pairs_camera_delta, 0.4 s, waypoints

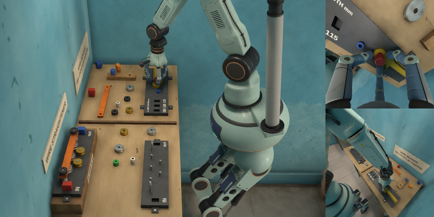R -28 -135 2004, -3 80 61, -19 -60 78, 36, tips 0 -26 146, 22 13 146, -23 12 146. Base. Camera 1132, 1 -81 -59

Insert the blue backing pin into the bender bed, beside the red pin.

position x=-8 y=-24 z=-13 grip=+3 thumb thumb_x=+0 thumb_y=-1 thumb_z=+1 index index_x=+1 index_y=+1 index_z=+0 middle middle_x=-1 middle_y=+1 middle_z=+1
